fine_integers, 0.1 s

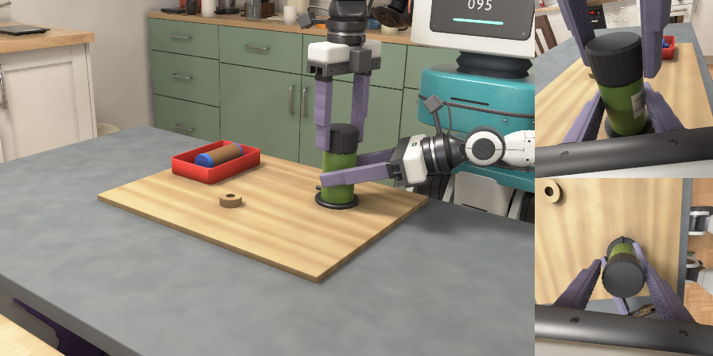R 479 -77 130, 0 0 -100, -99 16 0, 72. L 485 -86 65, 38 -87 -30, -91 -40 0, 57. Base. Camera 1311 498 431, -70 -62 -35, -67 74 1
47947,-7684,12970,20381,-23907,70,7180,48482,-8582,6472,17748,-11549,12969,5735,0,0,0

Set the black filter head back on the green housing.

47900,-7660,12992,22342,-22091,69,7180,48391,-8664,6469,17614,-11683,12864,4737,-5,-2,-1
